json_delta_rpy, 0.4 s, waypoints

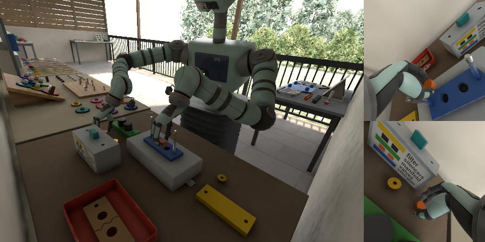R 612 -203 806, 0 0 -100, 99 -15 0, 20, tips 13 23 104, 20 56 105, 5 56 105. L 607 113 894, 1 0 -100, -100 -1 -1, 20, tips 13 -23 104, 20 -56 105, 5 -55 105. Base. Camera 947 408 1185, -74 -50 -44, -59 81 7

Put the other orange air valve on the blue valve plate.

{"right": {"position": {"x": -0.2, "y": -0.1, "z": -0.4}, "grip": 0.07, "thumb": {"thumb_x": 1.0, "thumb_y": 15.4, "thumb_z": -4.5}, "index": {"index_x": -1.0, "index_y": -6.5, "index_z": -1.7}, "middle": {"middle_x": 0.1, "middle_y": -9.0, "middle_z": -3.0}}, "left": {"position": {"x": -26.0, "y": -3.5, "z": -11.3}, "rotation": {"roll": 0.1, "pitch": 0.2, "yaw": -9.0}, "grip": 0.06, "thumb": {"thumb_x": 1.1, "thumb_y": -15.0, "thumb_z": -4.7}, "index": {"index_x": -1.1, "index_y": 6.6, "index_z": -1.9}, "middle": {"middle_x": -0.2, "middle_y": 7.6, "middle_z": -3.0}}, "base": {"forward": 0.0, "left": -0.1, "turn_left": 0.0}}
